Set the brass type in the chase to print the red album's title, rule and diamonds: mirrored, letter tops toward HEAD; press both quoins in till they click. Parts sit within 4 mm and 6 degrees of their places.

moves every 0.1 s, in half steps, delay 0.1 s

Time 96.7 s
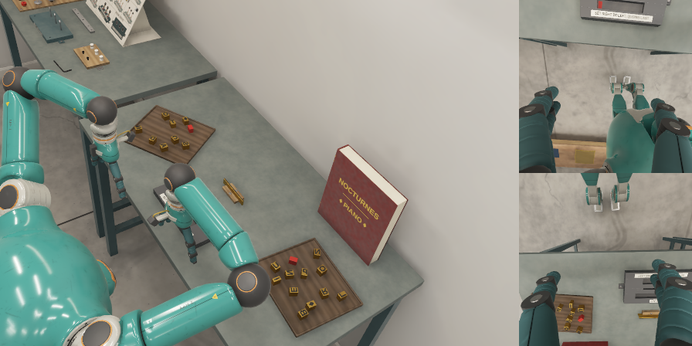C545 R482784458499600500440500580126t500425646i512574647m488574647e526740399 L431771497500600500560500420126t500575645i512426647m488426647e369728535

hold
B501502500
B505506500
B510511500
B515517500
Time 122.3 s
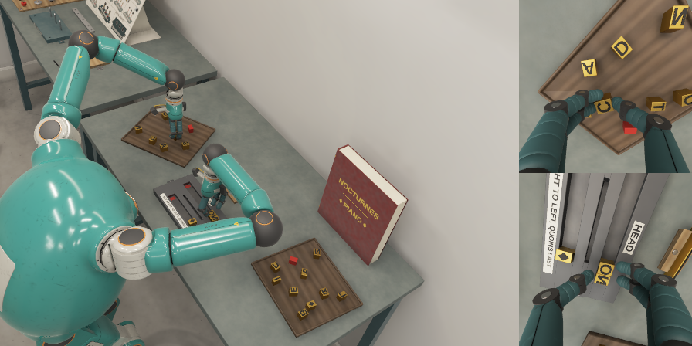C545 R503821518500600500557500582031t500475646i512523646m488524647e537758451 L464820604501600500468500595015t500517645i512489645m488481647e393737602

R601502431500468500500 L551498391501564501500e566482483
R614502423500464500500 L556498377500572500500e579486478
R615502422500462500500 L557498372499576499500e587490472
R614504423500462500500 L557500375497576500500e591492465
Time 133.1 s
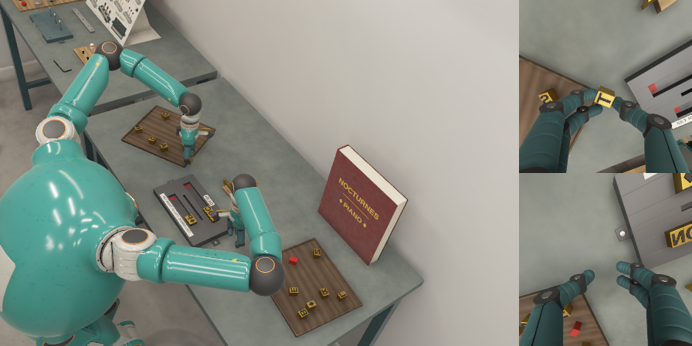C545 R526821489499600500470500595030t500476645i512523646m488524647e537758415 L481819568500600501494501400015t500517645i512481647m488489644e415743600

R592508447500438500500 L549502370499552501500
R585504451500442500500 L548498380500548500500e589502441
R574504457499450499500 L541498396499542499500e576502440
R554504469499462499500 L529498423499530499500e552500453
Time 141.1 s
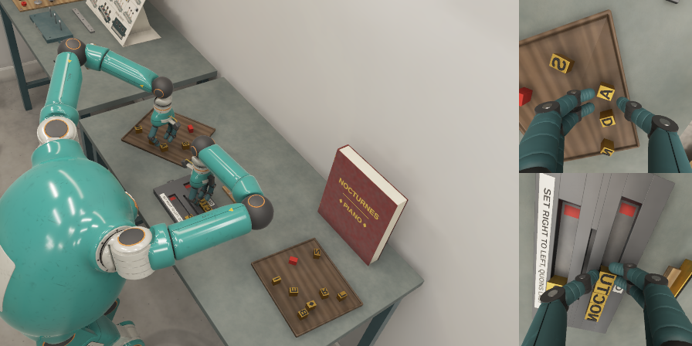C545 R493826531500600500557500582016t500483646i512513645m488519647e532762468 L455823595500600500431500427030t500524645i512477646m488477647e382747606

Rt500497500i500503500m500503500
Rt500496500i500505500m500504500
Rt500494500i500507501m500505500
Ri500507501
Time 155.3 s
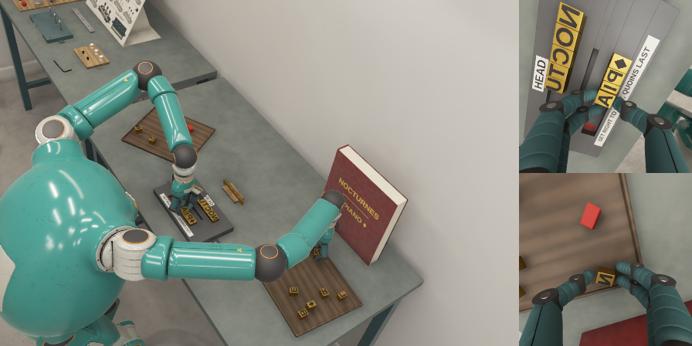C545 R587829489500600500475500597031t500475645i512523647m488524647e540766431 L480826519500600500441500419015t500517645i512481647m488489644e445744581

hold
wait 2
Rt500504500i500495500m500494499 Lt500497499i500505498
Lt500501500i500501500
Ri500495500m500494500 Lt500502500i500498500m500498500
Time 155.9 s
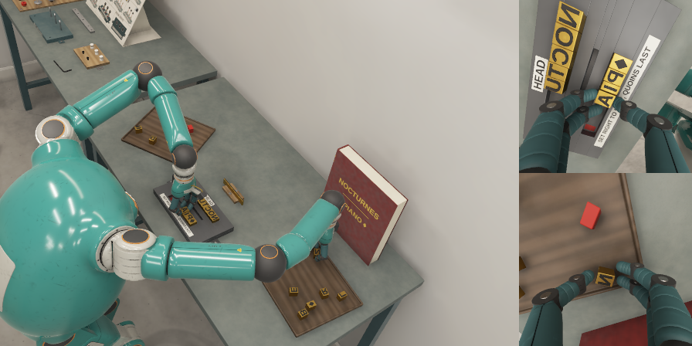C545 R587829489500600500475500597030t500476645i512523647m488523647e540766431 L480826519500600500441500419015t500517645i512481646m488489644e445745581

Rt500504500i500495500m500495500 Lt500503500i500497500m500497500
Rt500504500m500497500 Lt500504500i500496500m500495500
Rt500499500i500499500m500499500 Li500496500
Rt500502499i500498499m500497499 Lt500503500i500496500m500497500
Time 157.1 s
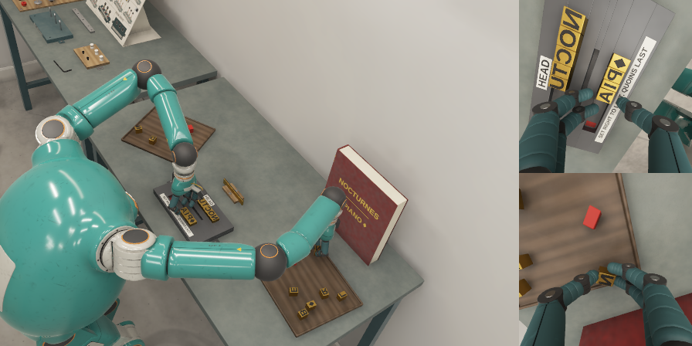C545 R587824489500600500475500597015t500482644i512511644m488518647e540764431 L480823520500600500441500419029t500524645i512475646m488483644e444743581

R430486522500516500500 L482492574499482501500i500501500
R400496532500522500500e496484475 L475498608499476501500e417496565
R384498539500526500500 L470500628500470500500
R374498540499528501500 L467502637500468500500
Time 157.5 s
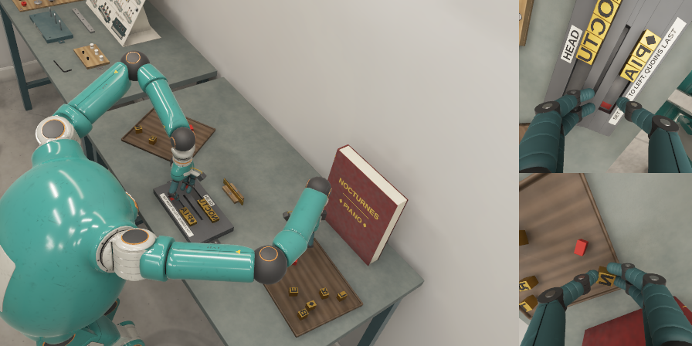C545 R573820494501600500486500599015t500482644i512510644m488518647e539761427 L477820535500600499452499412030t500525645i512476647m488478646e431742591

R371502540500530503500 L467504640501468501500
R372500542501530501500 L468502638501468501500e398508535
R371498543500530500500e501490534 L468502638501468501500e404504525
R371498543500530500500e500490550 L468502638501468499500e416508516
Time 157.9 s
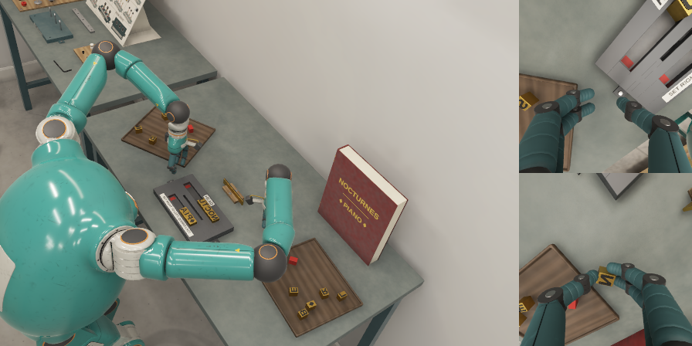C545 R544820503500600500508500600015t500482644i512510644m488518647e539760428 L470820566500600499475499403031t500525645i512476646m488477646e407744603

R371500543501530501500e499494559 L468504638501468499500e427508511
R371504540500530503500 L468508638501468501500
R374498540500530503500 L468504638501468501500
R374498540501530501500 L468504638501468501500
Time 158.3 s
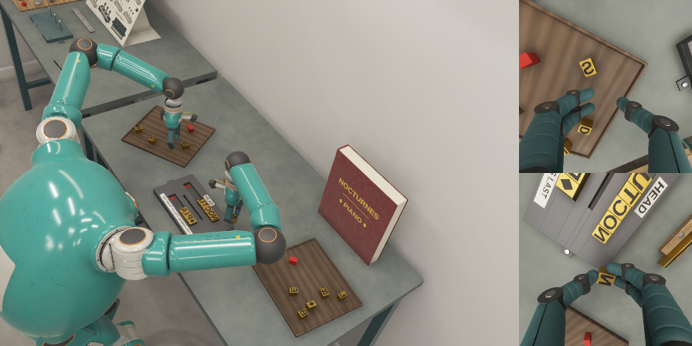C545 R512820513500600500532500595015t500482644i512510644m488518647e539758446 L462821600500600499503499400031t500525645i512476646m488477646e388747606

R372500542500528500500 L470506637503468500500
R381500539500526500500e469492597 L471506627503470500500e496508502
R396500534501524501500e466490586 L475504611501474499500e506506503
R424500525501520501500 L482502583501482499500
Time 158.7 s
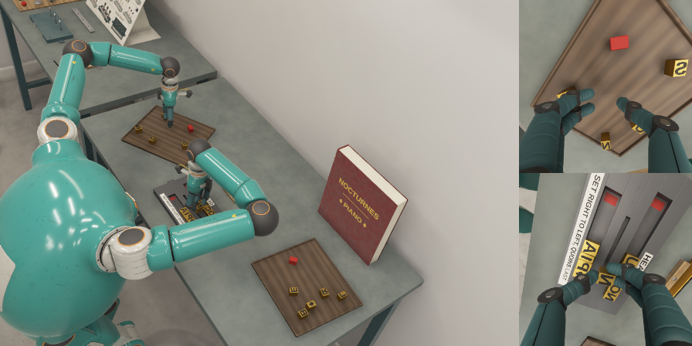C545 R488820521501600500549500587015t500482644i512510644m488518647e534758463 L456822627500600499524499403031t500525645i512476646m488477646e386749606

R456502511499512501500 L489504547501490501500
R480500506 L496500521501494501500
R494502503501502501500 L500502506
R500502500
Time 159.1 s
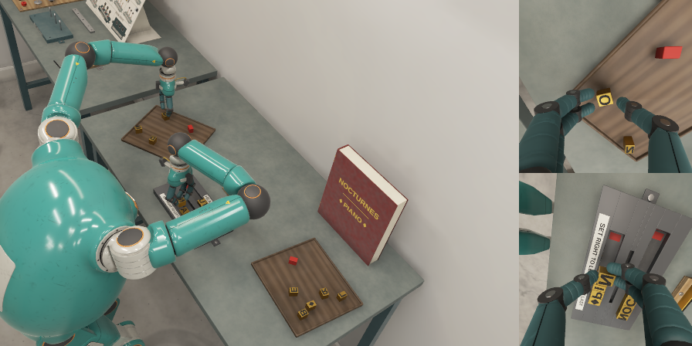C545 R476820524500600499557500582015t500482644i512510644m488518647e529757473 L453823639500600499533499406031t500525645i512476646m488477646e388751607

Rm500489496 L501502499
hold
hold
hold
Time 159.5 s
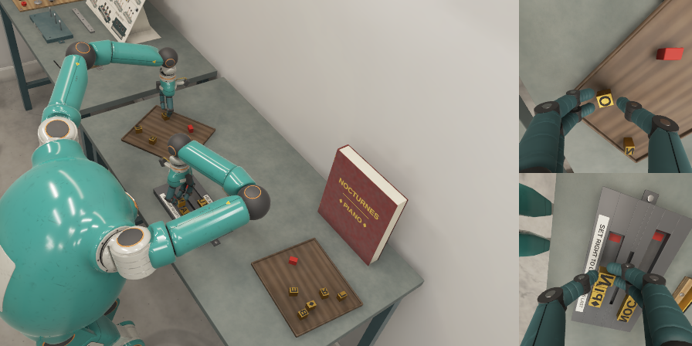C545 R476820525500600500558500582015t500482645i512510644m488518647e530757472 L454823639500600500533500406031t500525645i512476646m488477646e388751607

R501508501 L500504500
R501516501 L500508500
R500518500 L500514500
R500516500500502500500 L499516499
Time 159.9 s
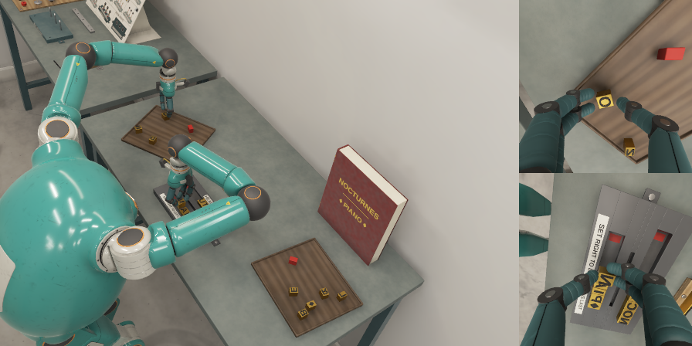C545 R476822525500600500558500582015t500482645i512510644m488518647e530758472 L454824639500600500533500406031t500525645i512476646m488477646e388751607

R501514499 L499514499
R504510496 L500510500
R504508496 L501508499
R501508499
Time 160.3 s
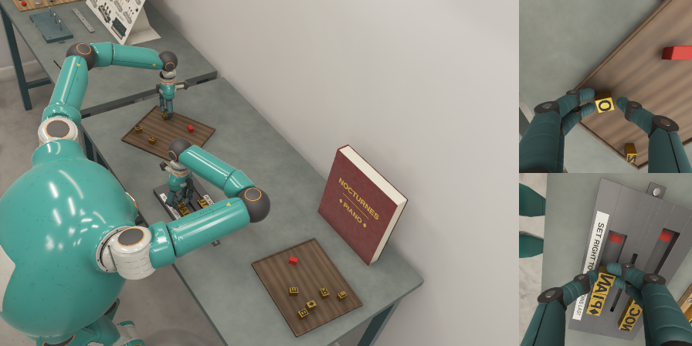C545 R477825524500600500558500581015t500482645i512510644m488518647e530760472 L454827639500600500533500406031t500525645i512476646m488477646e388752607

L500502500
hold
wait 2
Rt500503499m500494498 Lt500496500i500504500m500504500
Rt500499500m500499500
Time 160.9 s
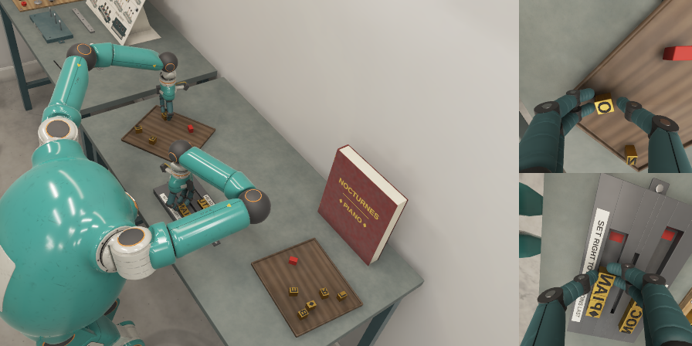C545 R477826524500600500558500581015t500482645i512510644m488518647e530761472 L454828639500600500533500406031t500524645i512476646m488477646e388752607

Rt500498500i500502500m500502500 Li500504500
Rt500497500i500503500m500503500 Lt500496500i500504500m500504500
Rt500497500i500505500m500504500 Li500504500m500504500
Rt500496500i500509501m500505500 Lt500501500i500499500m500499500
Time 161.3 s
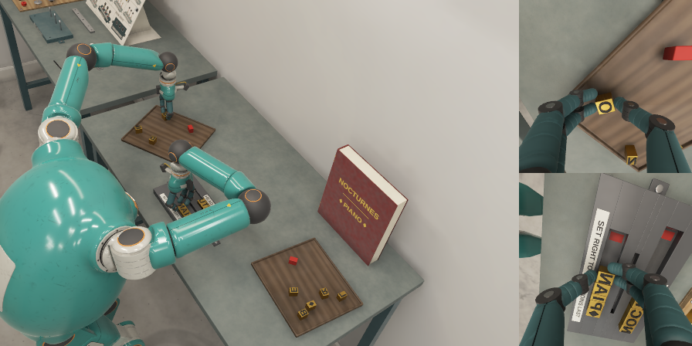C545 R477826524500600500558500581020t500479645i512512644m488520647e530761472 L454828639500600500533500406022t500520645i512481646m488481646e388752607

Rt500498501i500509502 Lt500498499i500501499m500502499
Ri500508502 Lt500494498i500503499m500504498
Rt500499500m500500499 Lt500492497i500505498m500506498
Ri500503501
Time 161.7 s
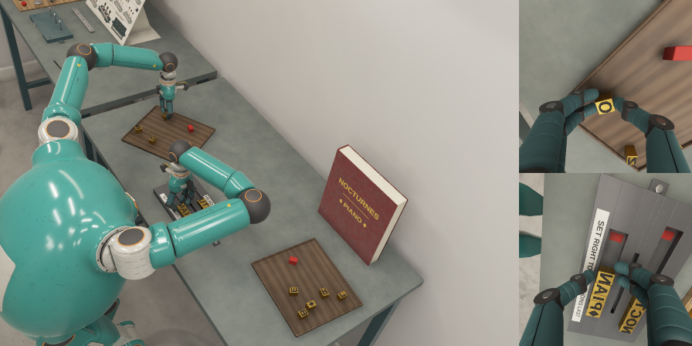C545 R477826524500600500558500581029t500476646i512521646m488524647e530761472 L454828639500600500533500406019t500519645i512483646m488481646e388752607

R501494499t500499500 L500492500t500494498i500504499m500507498
R501484499 L500476500i500502500
R503474497500498500500i500501500 L500462497t500495499m500508498
R508472494 L503458491501498499500
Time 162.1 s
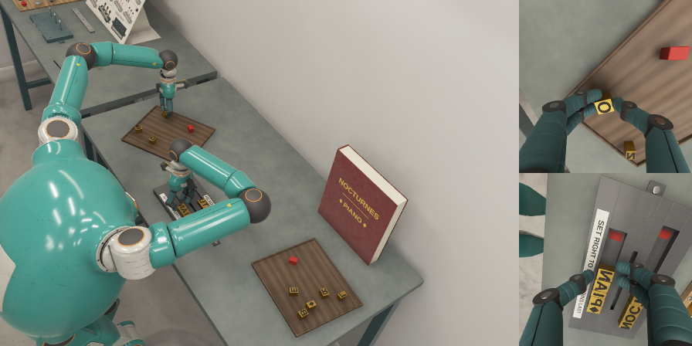C545 R477824524500600500558500581030t500475645i512523647m488523646e530760472 L454825639500600500533500406016t500517644i512487645m488481646e388752607

R532480481500494500500 L508468469500488500500
R565492460500488500500 L514486439500476500500
R593498442500484500500e535496399 L517496412500466500500t500494498i500501500m500509497e491482495
R611500432500482500500e532494379 L520498395500458500500
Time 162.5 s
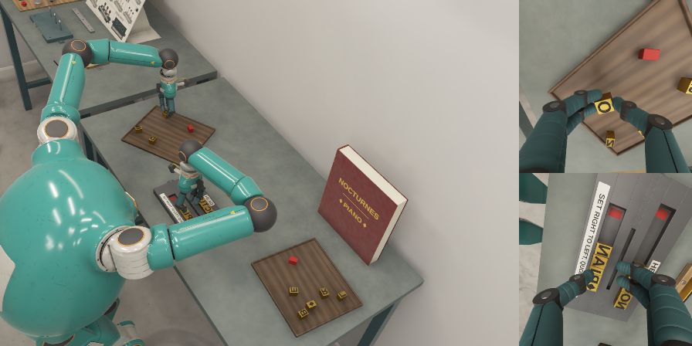C545 R487820518500600500553500585031t500475646i512523647m488523646e534758463 L456820629500600500545500411016t500517645i512487645m488481647e386749606

R618502427500480500500 L524498388500456500500
R618502427497480500500 L522500386499454501500
R620500429499478499500 L524498388500454500500
R620502429499478499500 L522500389500454500500
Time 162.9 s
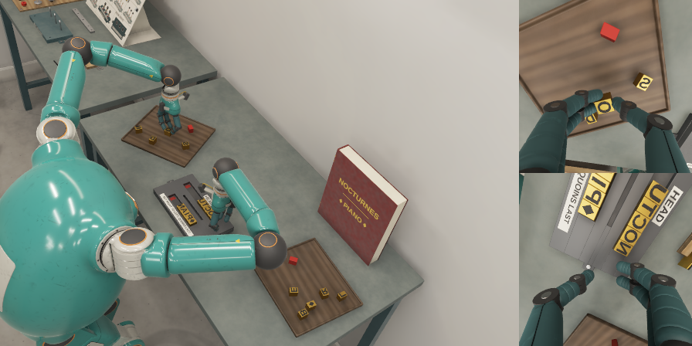C545 R513820502499600500540500592031t500475646i512523647m488523646e539758435 L460819605500600501572500430015t500517645i512488645m488481647e386746605

R621502427499478499500 L522500386499454499500e542482493
R618502427500478500500 L522498386497454500500
R617504429500480500500 L522498389499456501500
R620506429499480499500e483492448 L522500389500454500500
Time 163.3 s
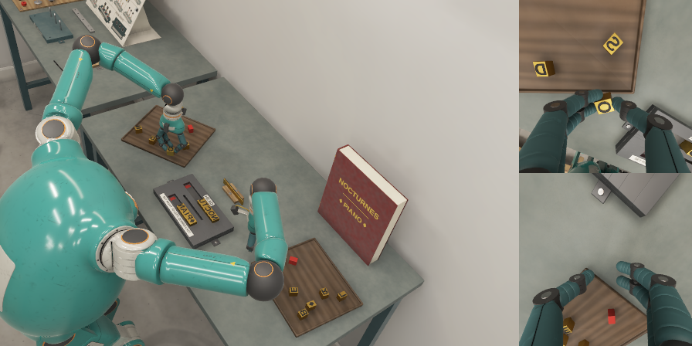C545 R540821486499600500524500597031t500475646i512523647m488523646e537757413 L465819579500600500591500459015t500517645i512488645m488481647e395742604

R620504429499478499500 L522500389500454500500
R620502429501478499500 L522500386499454499500e580478471
R617506429500478500500 L524500388499454499500e584478464
R617506429499478499500 L522498389500454500500e588482457
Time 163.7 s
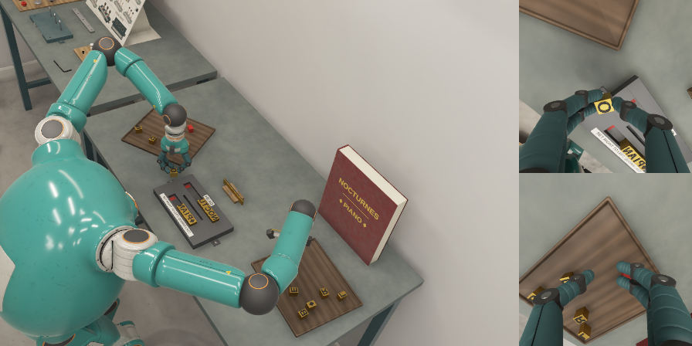C545 R567822470499600500509500600031t500475646i512523647m488523646e533757404 L470819554500600501600500492015t500517645i512488645m488481647e412738599

R610506436499480499500 L520500398499458501500e581482452
R596506445500482497500 L519500410497464500500
R570504458500486497500 L512500435499472499500
R540502478499492499500 L507498460500482500500
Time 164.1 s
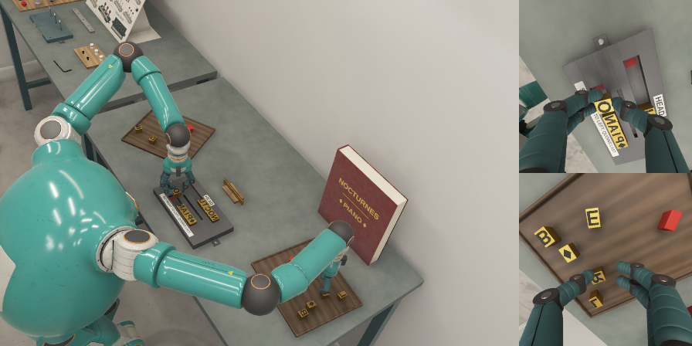C545 R589823456499600500495500600031t500475646i512523647m488523646e534759405 L474819533500600500598500521015t500517645i512488645m488481647e430734589

R517502491499496499500 L502500483
R506502500 L501502496499498499500
R501502501
hold
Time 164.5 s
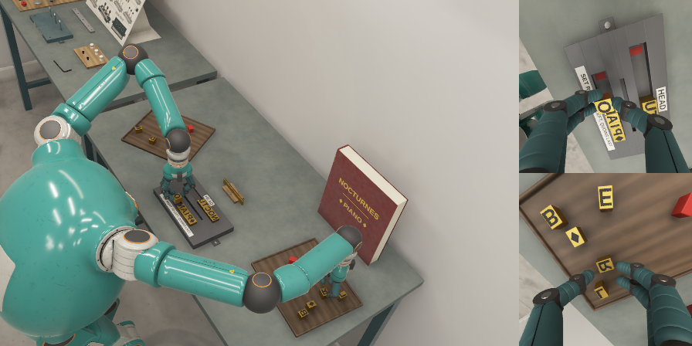C545 R593824454500600500492500600031t500475646i512523647m488523646e535761407 L475820529500600500596500526015t500517645i512488645m488481647e434734585

hold
R500506500 L503508500
R500510500 L503516500
R500514500 L503520500
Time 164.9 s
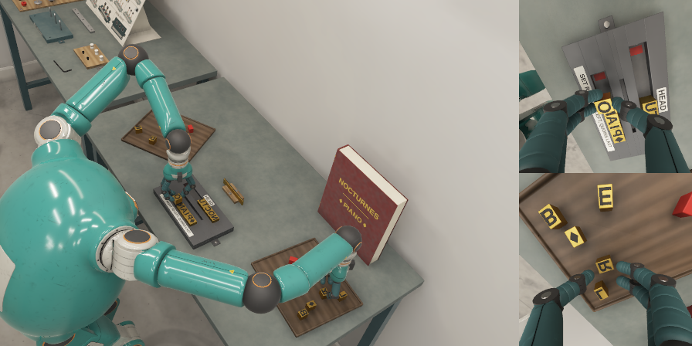C545 R593825454500600500492500600031t500475646i512523647m488523646e535761407 L475821529500600500597500526015t500517645i512488645m488481647e434734586

R500516500 L500518500i500501500m500510497
R500516500 L501514499
R500512500 L504512496
R500508500 L504510496
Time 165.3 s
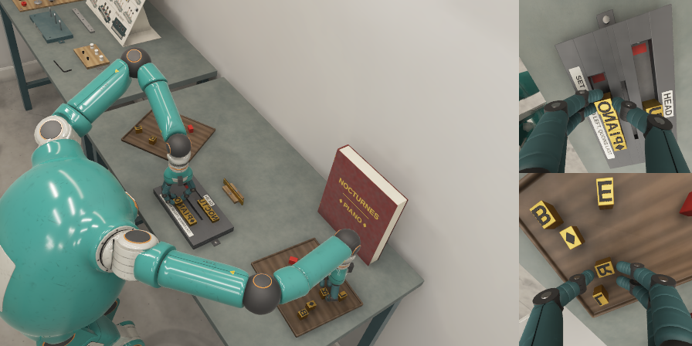C545 R593828454500600500492500600031t500475646i512523647m488523646e535762407 L475825529500600500596500526015t500517645i512489645m488481647e436737586

R500506500 L501506499
hold
L500502500
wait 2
L500500500
hold
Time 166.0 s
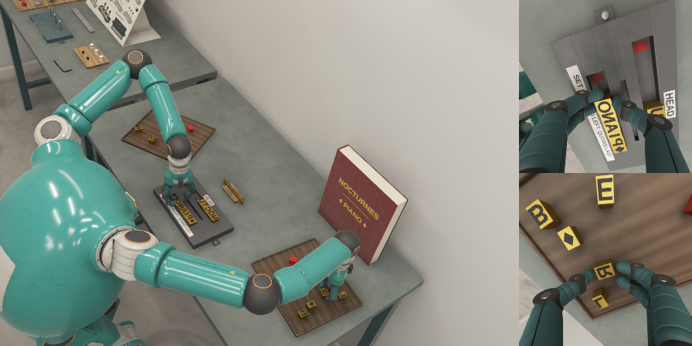C545 R593829454500600500492500600031t500475646i512523647m488523646e535763407 L476826528500600500596500526015t500517645i512489645m488481646e437737585

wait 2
Rt500505500i500495500m500496500 Lt500497499m500506498
Lt500499500m500501500
Rt500505500i500495500m500496500 Lt500501500i500499500m500499500
Rt500505500i500495500m500496500 Lt500502500i500497500m500497500
Rt500502500i500499500m500499500 Lt500504500i500495500m500496500
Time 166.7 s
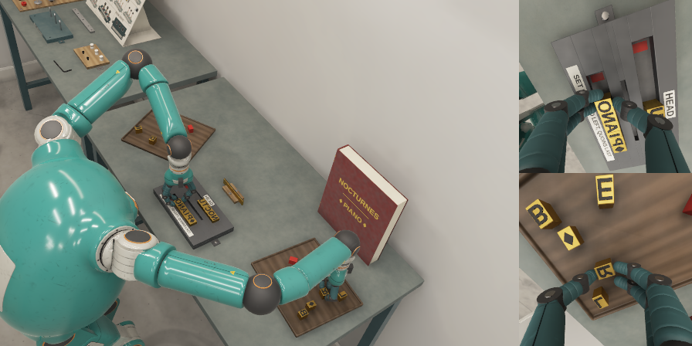C545 R593829454500600500492500600022t500480646i512519647m488519646e535763407 L476826528500600500596500526017t500519645i512489645m488480647e437737585

Rt500504498i500497498m500498499 Lt500504500i500495500m500496500
Rt500507497i500494498m500496499 Lm500496500
Rt500508497i500493498 Lt500501500
Ri500492498m500496499 Lm500497500
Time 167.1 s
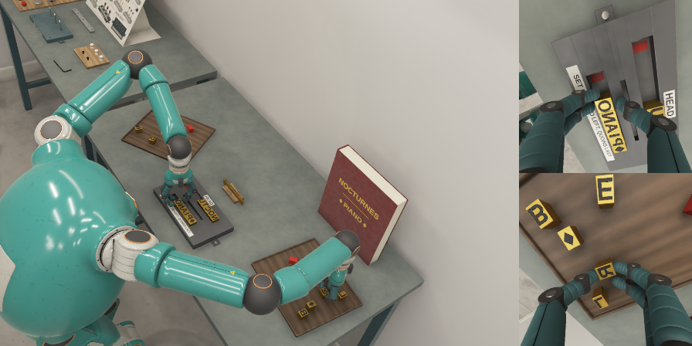C545 R593829454500600500492500600018t500482645i512519647m488516646e535763407 L476826528500600500596500526025t500523645i512484645m488477646e437737585

Ri500491497m500497499
R500492500i500490497 L500496500m500499500
R500476500t500506498 L500486500
R496462502 L499478501t500501500i500496501m500502500
